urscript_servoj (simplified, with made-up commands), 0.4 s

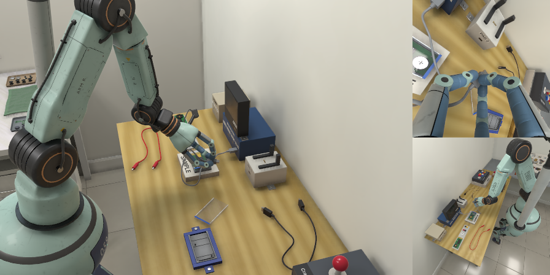R joints -49 24 139 64 -44 41, 363 238 121, 71 -3 -70, 32 -88 36, 7, tips 0 -14 146, 2 2 141, -13 10 146. Torso joints 275. Base. Camera 386 -784 920, -3 82 -58, 100 2 -3
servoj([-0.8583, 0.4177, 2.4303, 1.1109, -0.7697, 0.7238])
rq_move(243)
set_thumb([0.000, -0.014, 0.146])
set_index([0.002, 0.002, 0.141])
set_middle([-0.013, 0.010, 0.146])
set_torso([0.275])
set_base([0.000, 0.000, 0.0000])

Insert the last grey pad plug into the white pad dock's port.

servoj([-0.5685, 0.5536, 2.3009, 0.2970, -0.6355, 0.8880])
rq_move(255)
set_thumb([0.000, -0.007, 0.142])
set_index([0.003, 0.002, 0.141])
set_middle([-0.005, 0.000, 0.140])
set_base([0.000, 0.000, 0.0002])
